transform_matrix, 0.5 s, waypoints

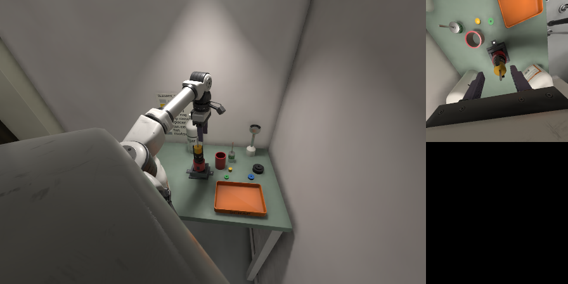R 574 483 1141, 0 0 -100, -85 -53 0, 57. Base. Head 46 35. Camera 231 63 1480, 57 59 -57, 72 -69 0
matrix: 0.530 -0.848 -0.003 0.574 -0.848 -0.530 0.003 0.483 -0.004 0.001 -1.000 1.141; gripper: 0.057
base: 0.000 0.000 0.000
head: 0.805 0.610

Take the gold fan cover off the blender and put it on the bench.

matrix: 0.441 -0.898 -0.010 0.556 -0.898 -0.441 0.006 0.505 -0.010 0.006 -1.000 1.078
